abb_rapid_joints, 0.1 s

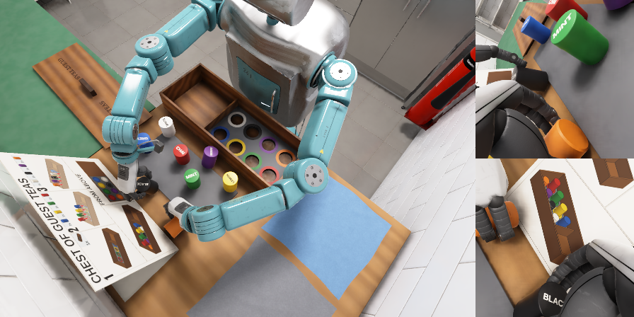R joints 104 -1 -80 40 78 -72 22, 686 0 64, -24 0 -97, 91 34 -23, 40, tips 15 18 124, 21 73 125, 3 74 125. L joints 90 26 -63 56 97 -73 -74, 682 150 31, 25 -1 -97, 3 100 0, 41, tips 15 -18 124, 21 -74 125, 4 -74 125. Torso joints 173. Base. Camera 719 379 844, -34 -27 -90, -68 74 3
T_ROB_R: MoveAbsJ [104.3,-0.9,-80.3,39.7,77.9,-72.0,22.0], vmax, fine, tool0;
T_ROB_R: g_MoveTo 39.8;
T_ROB_R: Set_thumb [15.0,18.2,124.3];
T_ROB_R: Set_index [20.8,72.5,125.2];
T_ROB_R: Set_middle [3.4,73.6,125.3];
T_ROB_L: MoveAbsJ [90.4,25.7,-63.1,55.7,97.1,-72.7,-74.1], vmax, fine, tool0;
T_ROB_L: g_MoveTo 40.9;
T_ROB_L: Set_thumb [15.3,-18.1,124.2];
T_ROB_L: Set_index [21.3,-73.6,125.1];
T_ROB_L: Set_middle [4.3,-74.4,125.3];
Set_torso [173.1];
Set_base [0.0,0.0,0.0];

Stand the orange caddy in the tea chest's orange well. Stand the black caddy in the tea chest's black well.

T_ROB_R: MoveAbsJ [105.3,-0.7,-80.0,40.5,78.1,-73.0,22.5], vmax, fine, tool0;
T_ROB_R: g_MoveTo 25.1;
T_ROB_R: Set_thumb [15.4,34.4,121.3];
T_ROB_R: Set_index [20.3,61.5,123.1];
T_ROB_R: Set_middle [3.8,66.5,123.5];
T_ROB_L: MoveAbsJ [92.0,26.6,-65.2,56.9,98.9,-72.3,-73.1], vmax, fine, tool0;
T_ROB_L: g_MoveTo 26.0;
T_ROB_L: Set_thumb [16.3,-33.8,121.4];
T_ROB_L: Set_index [20.9,-63.1,123.1];
T_ROB_L: Set_middle [4.3,-68.1,124.0];
